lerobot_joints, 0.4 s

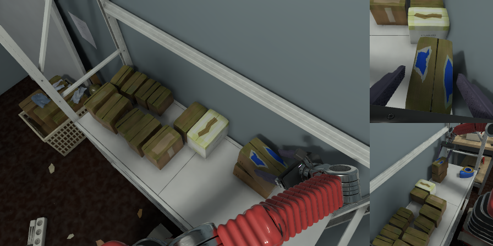R joints 22 45 68 40 79 -113, 699 -95 240, 13 62 -77, 98 -20 0, 105. Camera 307 -139 1095, 33 38 -86, 66 -75 -8
{"j1.pos": 22.4, "j2.pos": 45.2, "j3.pos": 67.9, "j4.pos": 39.6, "j5.pos": 78.9, "j6.pos": -113.2, "grip.pos": 82}

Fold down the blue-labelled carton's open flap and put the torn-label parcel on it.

{"j1.pos": 25.6, "j2.pos": 38.1, "j3.pos": 73.9, "j4.pos": 38.7, "j5.pos": 81.6, "j6.pos": -114.9, "grip.pos": 82}
